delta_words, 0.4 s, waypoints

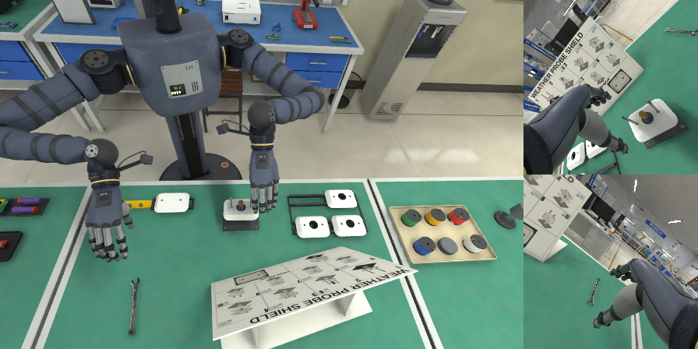R -295 622 237, 13 92 -38, 21 -40 -89, 90, tips 15 -7 125, 20 97 127, 4 100 125, -13 101 121, -28 100 105. L 33 602 374, 6 100 -8, -4 8 100, 92, tips 15 7 124, 21 -100 125, 4 -100 126, -12 -101 121, -28 -98 106. Camera 763, 6 80 59, 100 -8 0

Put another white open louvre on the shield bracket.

R right 0 tipaway 0 open 1t501500500i500503499m500499500r500499500l500500500 L right 108 down 32 near 3 tipnear 13 ccw 1 tipright 6 close 1t500500500i500500500m500500500r500500500l500498499
